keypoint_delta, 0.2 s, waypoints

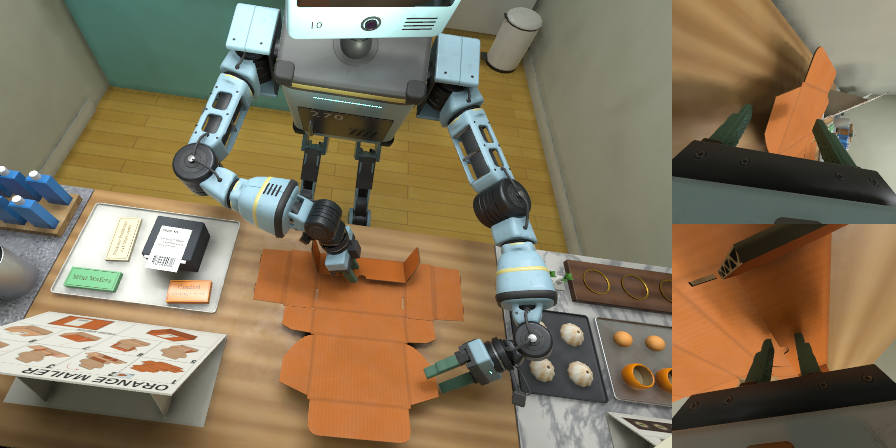R 117 864 357, 42 88 -21, 16 15 98, 30. L 289 821 97, -81 51 -29, -58 -79 21, 85. Base. Camera 898, 7 86 50, 100 -8 0

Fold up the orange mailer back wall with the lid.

R502520500495501498496502507 L500502498500500500500500501 B500500500
